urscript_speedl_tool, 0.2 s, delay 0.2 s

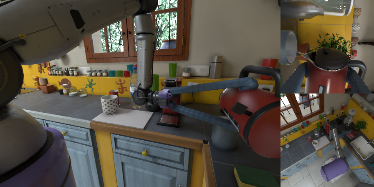R 341 180 390, 82 -6 -58, -11 -99 -5, 131. Camera 404, -1 29 96, 100 5 0

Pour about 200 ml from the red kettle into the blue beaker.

speedl(in_tool([0.005, 0.004, -0.007, -0.04, 0.00, -0.06]), a=5)
rq_move(92)
